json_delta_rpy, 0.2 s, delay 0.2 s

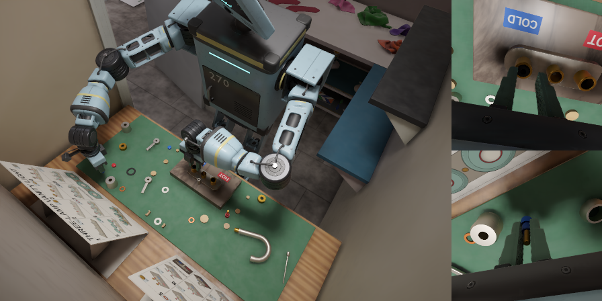R 570 -291 64, 0 0 -100, -22 -98 0, 11. L 345 21 105, 1 0 -100, 1 100 0, 26. Base. Camera 805 412 1058, -51 -28 -81, -57 82 7

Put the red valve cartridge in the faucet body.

{"right": {"position": {"x": -25.3, "y": 34.9, "z": 8.7}, "grip": 0.00}, "left": {"position": {"x": 13.8, "y": 45.3, "z": -1.4}}}
